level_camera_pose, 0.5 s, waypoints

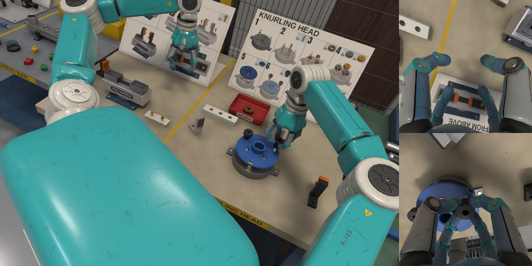R 305 575 553, 0 100 0, 3 0 -100, 21, tips 0 -17 123, 17 0 123, 0 17 123, -18 0 123. L 13 528 817, 0 100 1, -76 1 -64, 59, tips 0 36 123, 36 0 123, 0 -36 123, -37 0 123. Base. Camera 681, 9 72 69, 99 -13 0
R576644388500600500503500400021t500500500i500500500m500500500r500500500 L503632454500600501424501436059t500500500i500500500m500500500r500500500 B500500500

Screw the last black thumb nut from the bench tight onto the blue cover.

R576647388500600499502499400006t500517490i475500485m500476485r524500486 L503632454500600501424501436060t500499500
